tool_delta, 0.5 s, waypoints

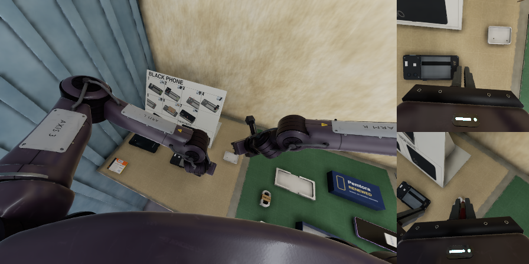R 169 538 319, -18 85 50, 94 0 34, 10. L 27 609 252, 16 93 35, 91 0 -41, 6. Base. Head 5 54. Camera 1510, 0 81 58, 100 0 0

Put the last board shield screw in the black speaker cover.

R499502499500500500490 L500502500500500500502 B500500424 E501500
